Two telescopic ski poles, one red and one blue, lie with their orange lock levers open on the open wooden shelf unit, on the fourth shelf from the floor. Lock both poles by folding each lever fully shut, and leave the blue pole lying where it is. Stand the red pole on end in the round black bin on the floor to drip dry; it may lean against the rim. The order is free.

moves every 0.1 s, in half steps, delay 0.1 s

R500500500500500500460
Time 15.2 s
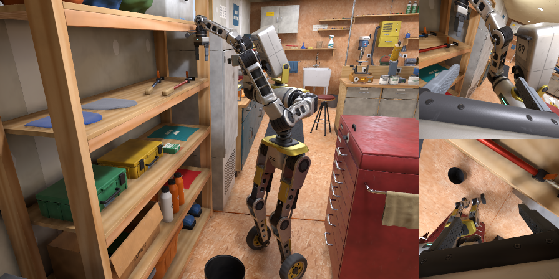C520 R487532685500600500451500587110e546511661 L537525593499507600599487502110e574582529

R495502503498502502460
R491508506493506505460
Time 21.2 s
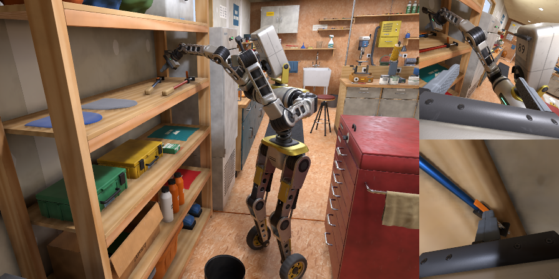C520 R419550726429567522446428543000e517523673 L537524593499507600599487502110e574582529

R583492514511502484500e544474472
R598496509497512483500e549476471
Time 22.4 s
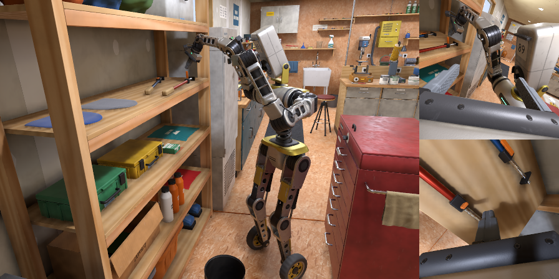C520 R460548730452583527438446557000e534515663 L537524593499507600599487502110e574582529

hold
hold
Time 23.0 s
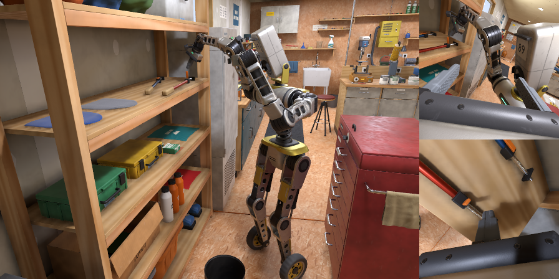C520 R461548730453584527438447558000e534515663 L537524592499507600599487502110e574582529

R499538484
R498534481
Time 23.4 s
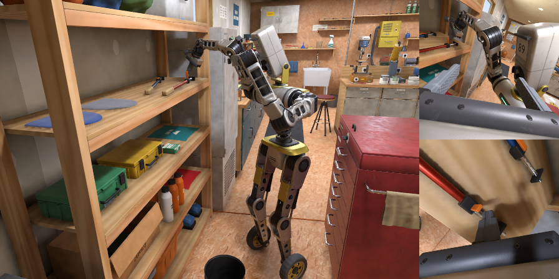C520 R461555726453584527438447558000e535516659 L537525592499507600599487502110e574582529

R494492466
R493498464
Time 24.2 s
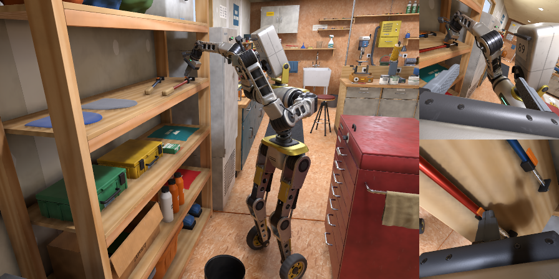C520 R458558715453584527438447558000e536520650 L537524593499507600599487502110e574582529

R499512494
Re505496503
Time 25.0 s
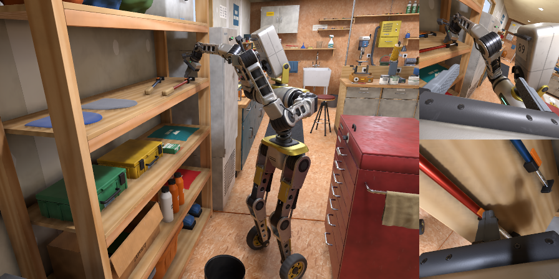C520 R458560714453584527438447558000e535522648 L538524593499507600599487502110e574582529

Re454552475
Re453554480
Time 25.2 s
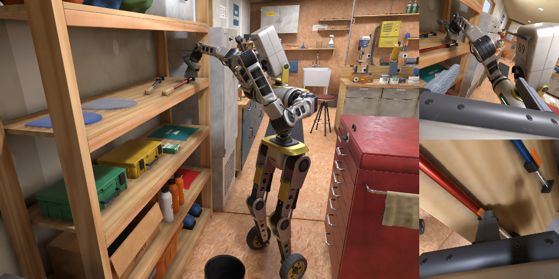C520 R458560714453584527438447558000e531527645 L538524592499507600599487502110e574582529

Re450558484
Re449560490
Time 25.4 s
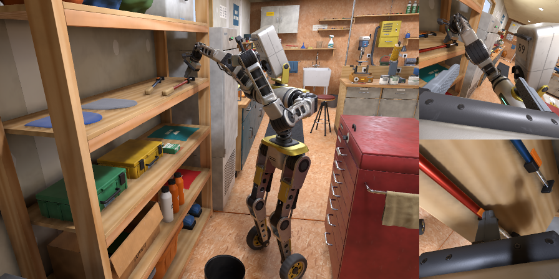C520 R458560713453584526438447558000e526532643 L538525592499507600599487502110e574582529

Re450562496
Re451562502
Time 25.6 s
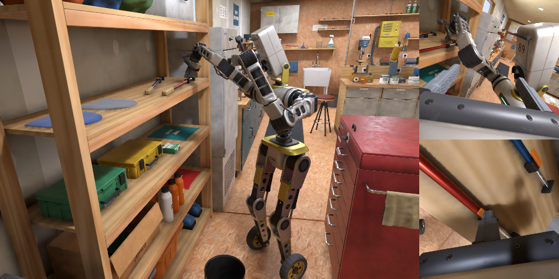C520 R458560713453584526438447558000e521539642 L538524592499507600599487502110e574582529

R500502502e453560509
R498484502505500497500e463544513
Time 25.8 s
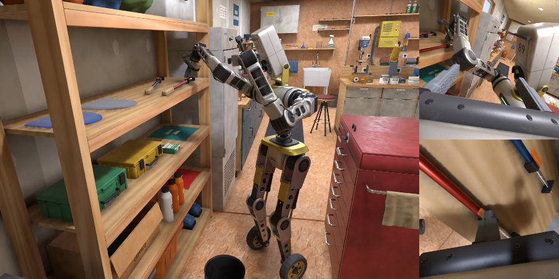C520 R458560713453584526438447558000e515545642 L538524592499507600599487502110e574582529

R494464499509502496500e479518514
R491462492518502491500
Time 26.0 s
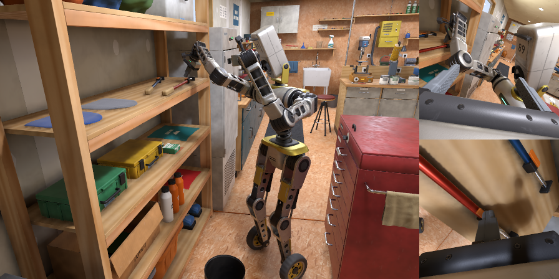C520 R458558713454584528437446556000e511550643 L537524593499507600599487502110e574582529

R491472484527504487500
R487488471530506484500
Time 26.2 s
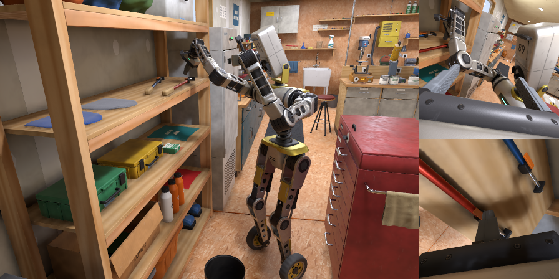C520 R457554712457583535436445553000e510551644 L538524593499507600599487502110e574582529

R486500458526506481538
R487510440518506479500
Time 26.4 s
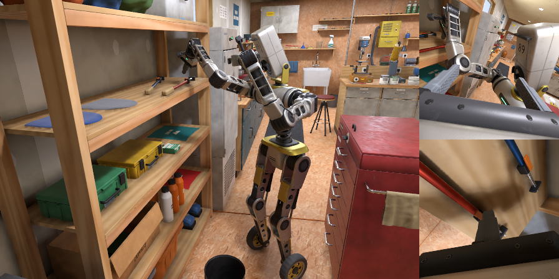C520 R456553709464581546433443548000e510554642 L537525592499507600599487502110e574582529

R491514423510506480500
R494516407504504480500
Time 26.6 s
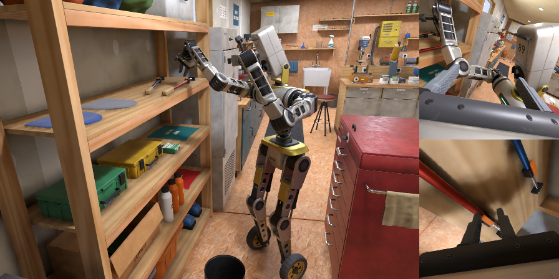C520 R454554701471581551430446546038e511558640 L537524593499507600599487502110e574582529

R495514401498500479500
R496512399492492478500
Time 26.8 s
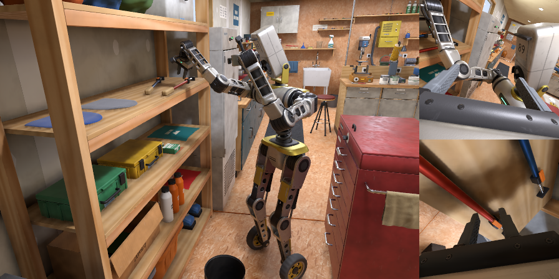C520 R454556691478582552427451547038e512560637 L537524593499507600599487502110e574582529

R495510401490484478500
R495504411490476478500
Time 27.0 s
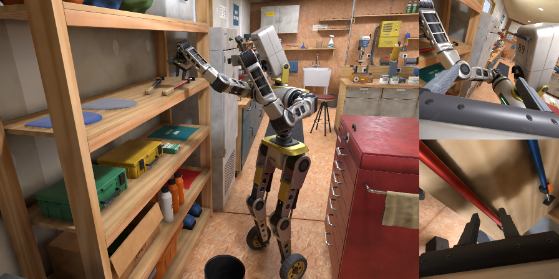C520 R453557680483585549421459545038e513559636 L537524593499507600599487502110e574582529

R495502424492474478500
R494500446495478485500
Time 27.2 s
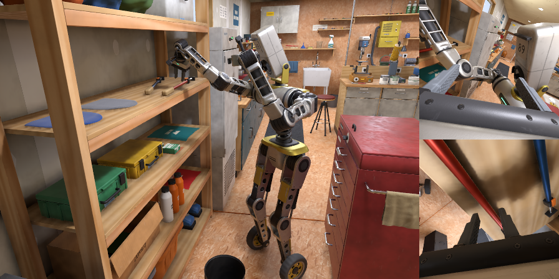C520 R453557670486588545414467538038e514557636 L537524592499507600599487502110e574582529

R494500466496482489500e505480505
R496498477498486491500e507480504
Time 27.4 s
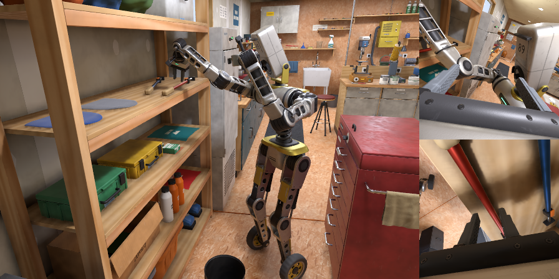C520 R452557665488589543409472532038e514555637 L537525592499507600599487502110e574582529

R498498481499488494500e505482503
R498498481499488494500e505484503
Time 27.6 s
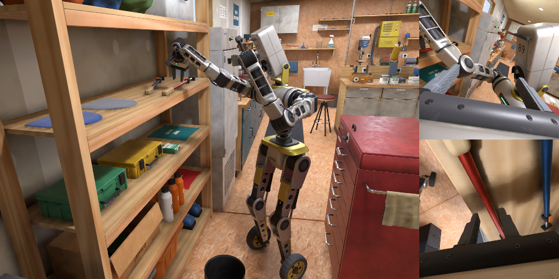C520 R452557663489590542407475528038e515552637 L538524593499507600599487502110e574582529

R496498481499490494500e503484507
R495498483497490493500e504484509
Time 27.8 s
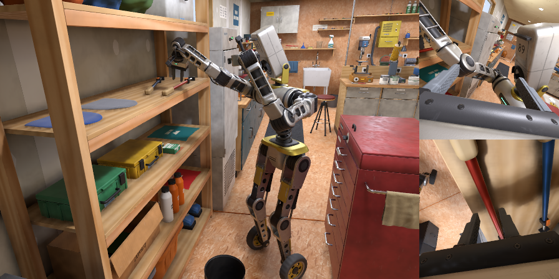C520 R452557660489590542405478523038e516551638 L537524592499507600599487502110e574582529

R497500483497490495500e503486507
R498498487498492498500e504492503
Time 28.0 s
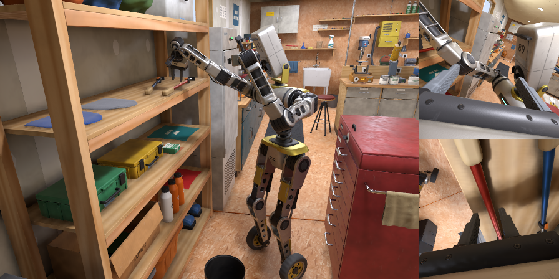C520 R451557659490591540404480520038e516549639 L537525593499507600599487502110e574582529

hold
R500500500
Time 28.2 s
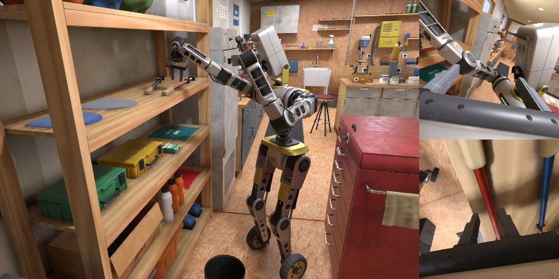C520 R451557657489591540403481518038e516548639 L537524592499507600599487502110e574582529

hold
R500502502
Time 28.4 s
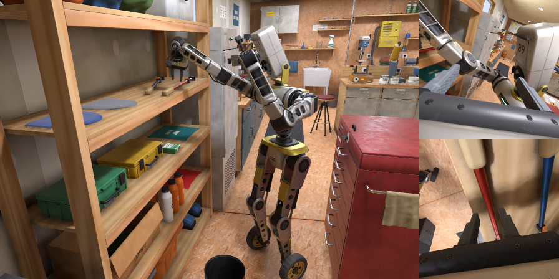C520 R451557657489591540403481518038e516548639 L537524593499507600599487502110e574582529

R498514508
R495530513
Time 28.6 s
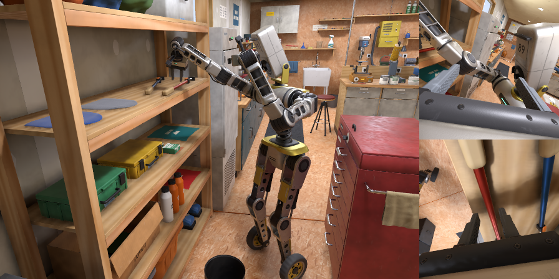C520 R451557658489591540403481518038e516548639 L538524593499507600599487502110e574582529

R493536515
R495534515
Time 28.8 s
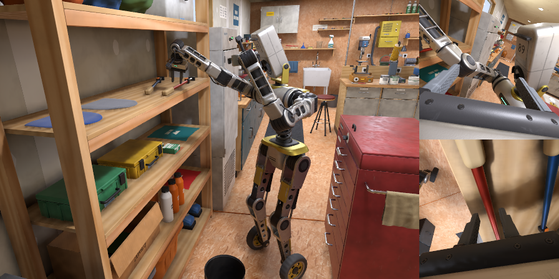C520 R450561659489591540403481518038e517550637 L538525593499507600599487502110e574582529

R497530514
R498526512500502500500
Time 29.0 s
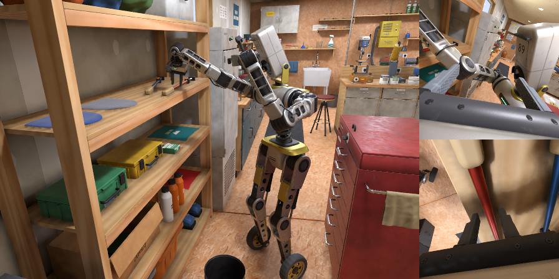C520 R450565661489591540403481518038e517552636 L537525593499507600599487502110e574582529

R496520507
R497514505
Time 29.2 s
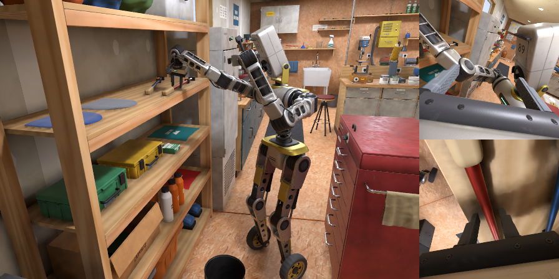C520 R450567662490591540404481519038e517554635 L538524593499507600599487502110e574582529

R499508504
hold
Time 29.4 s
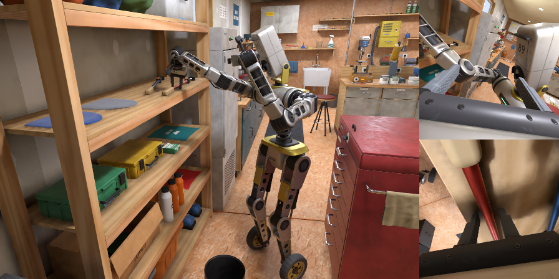C520 R449568663490591540404481519038e517555634 L537524592499507600599487502110e574582529

hold
R500502500500500500462
hold
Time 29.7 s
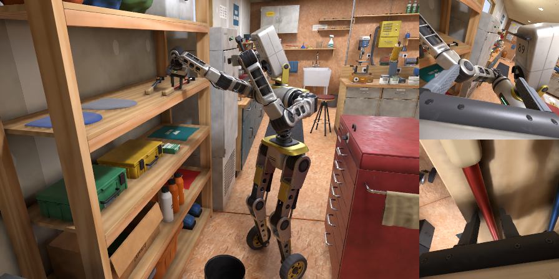C520 R449568663489591540404481518038e517555634 L538524592499507600599487502110e574582529

hold
hold
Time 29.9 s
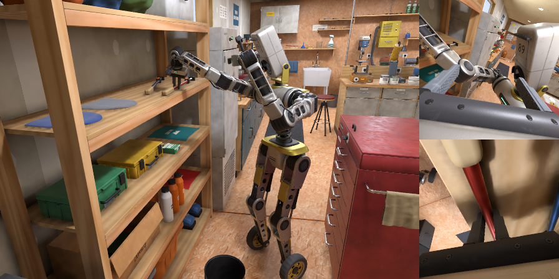C520 R449569663489591540404481519017e517555634 L538525593499507600599487502110e574582529

R500498500
R500482498
R501462496
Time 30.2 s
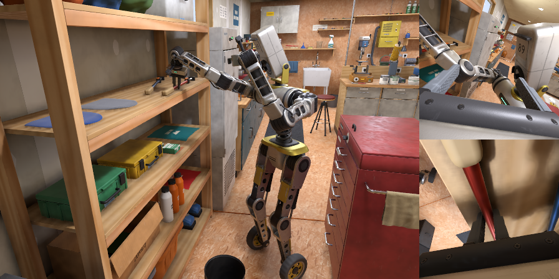C520 R449568663490591539404481519017e517555634 L537525593499507600599487502110e574582529

R503448495502500500500
R503448495
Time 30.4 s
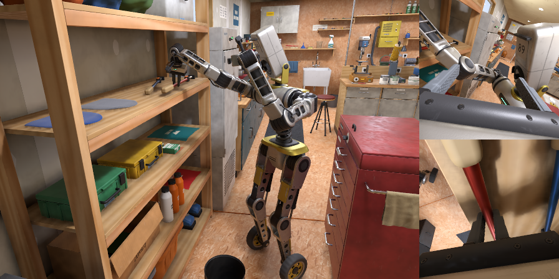C520 R449563662490591539404481519017e516553636 L537525593499507600599487502110e574582529

R503466496
hold
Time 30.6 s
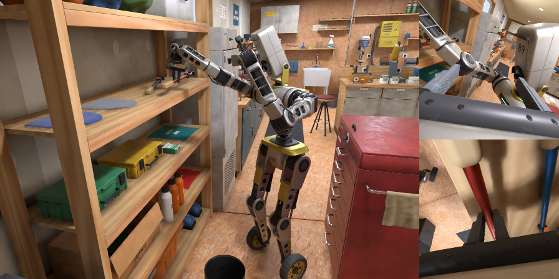C520 R450558661490591540404481519017e515549639 L537524593499507600599487502110e574582529

hold
hold
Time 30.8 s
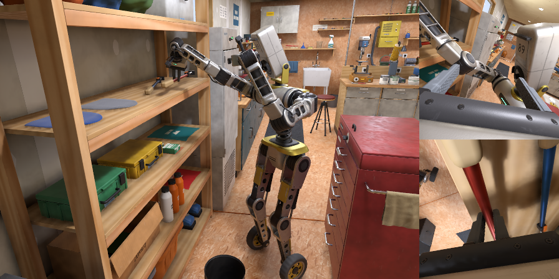C520 R450558661489591539404481519017e515548640 L537524593499507600599487502110e574582529

Re504494499
Re510482500
R500498500e514476501
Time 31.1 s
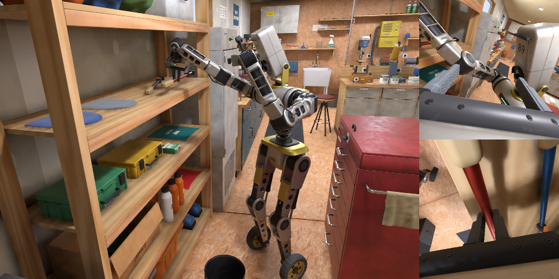C520 R450558661489591540404481519017e516548639 L537524593499507600599487502110e574582529

Re516474503
Re515472505
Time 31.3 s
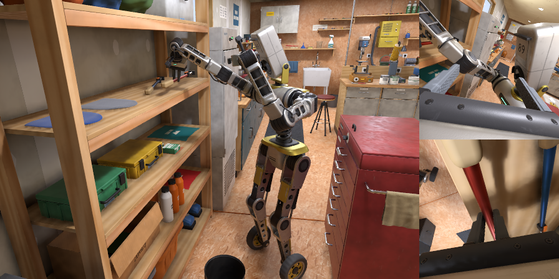C520 R450558661490591540404481519017e517545640 L537524593499507600599487502110e574582529

Re515472507
Re515474509
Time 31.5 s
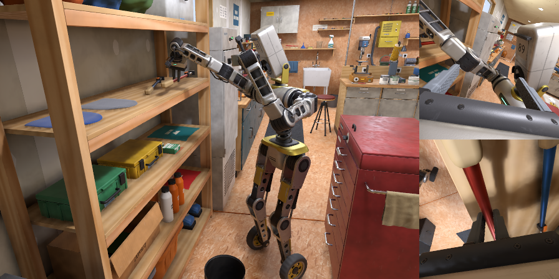C520 R450558662490591540404481519017e519542640 L537525593499507600599487502110e574582529

Re512474511
Re512474513
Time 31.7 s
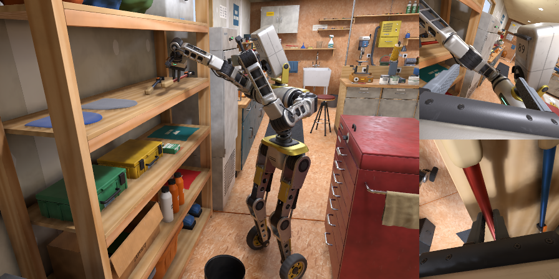C520 R450558661489591540404481518017e520540641 L537525593499507600599487502110e574582529

Re511474515
Re509476516
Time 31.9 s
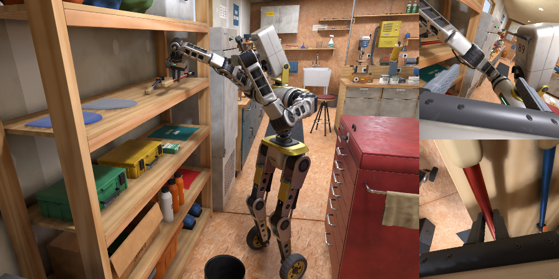C520 R450558661490591540404481519017e522537642 L537524592499507600599487502110e574582529

Re509476518
R504498499e509476516
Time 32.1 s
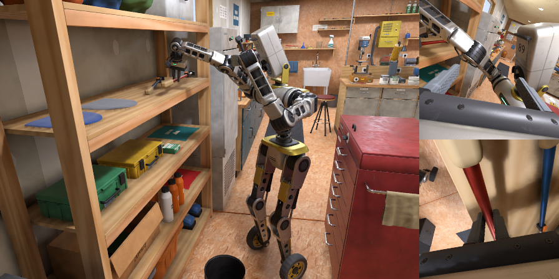C520 R450558662490591540404481519017e523534644 L537525593499507600599487502110e574582529

R518498502499504496500e510484510
R530498502496510491500e509490504
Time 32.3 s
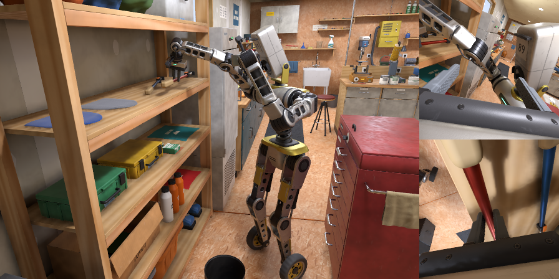C520 R450558661489591540404481519017e524531646 L537525593499507600599487502110e574582529

R536498503494512489500
R538498503494512489500
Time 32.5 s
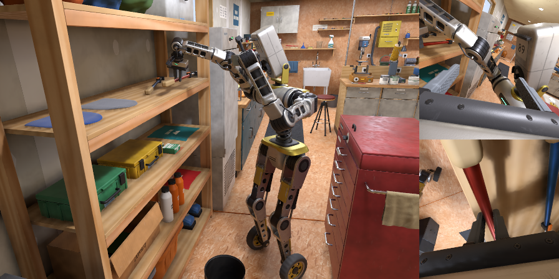C520 R453558662494592538404484523017e525530646 L537524592499507600599487502110e574582529

R546500505494514489500
R552504504491518486500
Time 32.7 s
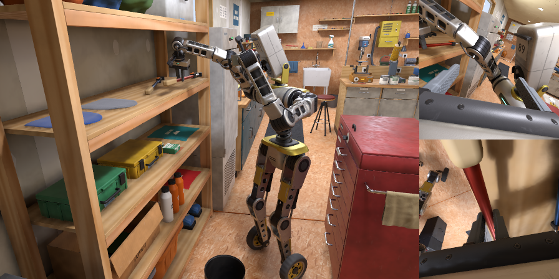C520 R457558662499593536404489527017e526529646 L537525593499507600599487502110e574582529

R563510502487520483500
R573516502484522478500e531480500
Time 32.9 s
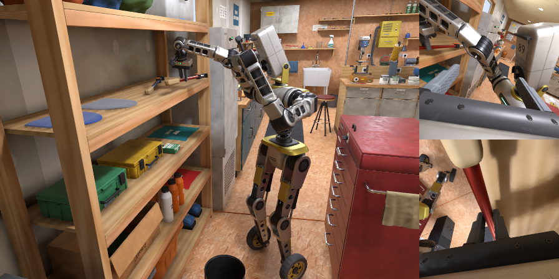C520 R463558663506595532406495534017e528528646 L537525592499507600599487502110e574582529

R575522501480522478500e533476507
R571530500478520479500e534478505
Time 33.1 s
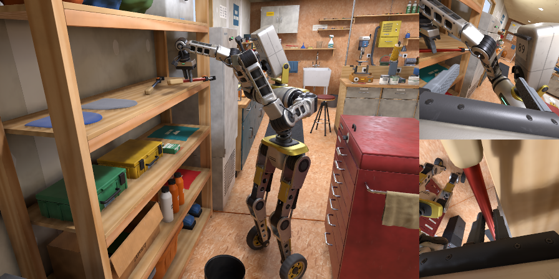C520 R471560663516596525409504542017e532526645 L537525592499507600599487502110e574582529

R568540497475518481500
R564548494473516482500
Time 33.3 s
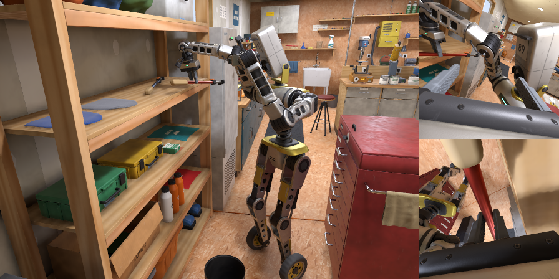C520 R479564663524596514414515548017e536523646 L537524593499507600599487502110e574582529

R558558493471512484500
R553566490470510486500e515490505
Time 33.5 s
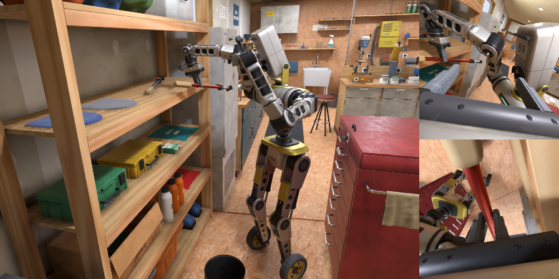C520 R486569662531595502418526551017e539521646 L537524593499507600599487502110e574582529

R545576487467508489500e508492510
R540582483467506493500e498494512
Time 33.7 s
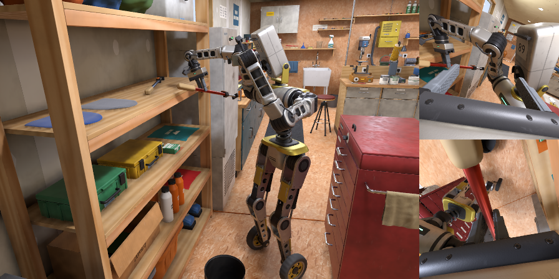C520 R492577661535593489421536551017e541520646 L537525593499507600599487502110e574582529

R532588482466504495500e485498515
R525592478465502499500e470502518
